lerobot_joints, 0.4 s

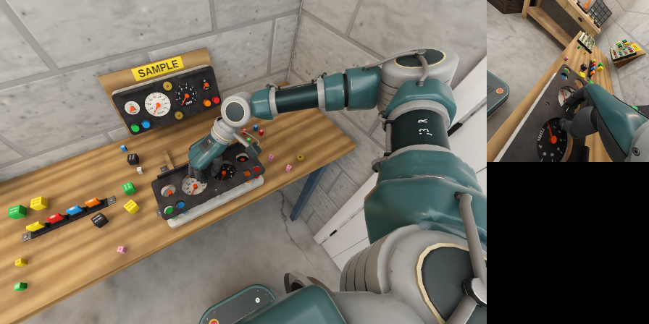R joints 88 53 -109 108 113 -42 -54, 448 -81 74, 2 2 -100, -5 100 2, 14, tips 15 33 124, 24 62 125, 6 63 125, -10 42 56, -22 42 51. Torso joints 739. Base. Camera 118 -35 599, 52 -24 -82, -43 -90 0
{"j1.pos": 88.2, "j2.pos": 53.4, "j3.pos": -109.0, "j4.pos": 108.5, "j5.pos": 113.0, "j6.pos": -42.3, "j7.pos": -54.4, "grip.pos": 15, "thumb_x.pos": 14.8, "thumb_y.pos": 33.1, "thumb_z.pos": 124.1, "index_x.pos": 23.6, "index_y.pos": 61.7, "index_z.pos": 125.4, "middle_x.pos": 6.3, "middle_y.pos": 62.6, "middle_z.pos": 124.9, "ring_x.pos": -9.6, "ring_y.pos": 42.1, "ring_z.pos": 56.2, "little_x.pos": -22.0, "little_y.pos": 41.8, "little_z.pos": 50.8, "t1.pos": 739.1, "forward.pos": 0.0, "left.pos": 0.0, "turn_left.pos": 0.0}

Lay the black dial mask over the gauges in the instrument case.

{"j1.pos": 87.1, "j2.pos": 53.3, "j3.pos": -109.0, "j4.pos": 108.1, "j5.pos": 112.6, "j6.pos": -41.6, "j7.pos": -55.0, "grip.pos": 0, "thumb_x.pos": 15.9, "thumb_y.pos": 45.4, "thumb_z.pos": 120.9, "index_x.pos": 22.7, "index_y.pos": 55.4, "index_z.pos": 123.8, "middle_x.pos": 5.9, "middle_y.pos": 56.9, "middle_z.pos": 122.4, "ring_x.pos": -9.7, "ring_y.pos": 42.2, "ring_z.pos": 56.1, "little_x.pos": -21.3, "little_y.pos": 41.0, "little_z.pos": 51.3, "t1.pos": 739.1, "forward.pos": -0.1, "left.pos": 0.1, "turn_left.pos": 0.0}
